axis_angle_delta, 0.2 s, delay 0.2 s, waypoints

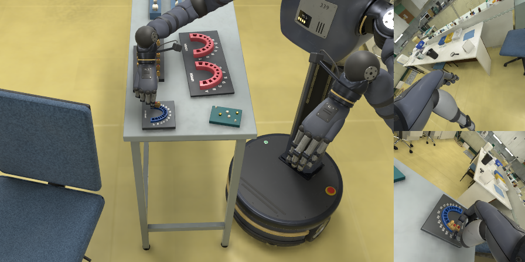R 534 -288 40, 1 3 -100, 67 74 2, 3, tips 15 34 124, 16 59 125, 6 44 69, -10 41 61, -22 40 55. L 534 298 334, 0 0 -100, -100 0 0, 96, tips 15 12 123, 21 -106 124, 4 -106 125, -13 -107 122, -28 -104 102. Base. Camera 1223 611 1178, -47 -46 -75, -73 69 3

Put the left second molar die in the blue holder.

right position: 0.0 0.0 -0.2; gripper: 0.0; thumb: 0.0 0.3 -0.1; index: 0.0 -0.3 -0.1; middle: 0.0 0.0 0.0; ring: 0.0 0.0 -0.1; little: 0.0 0.0 0.0
left position: 0.1 -0.1 0.0
base: 0.0 0.0 0.0
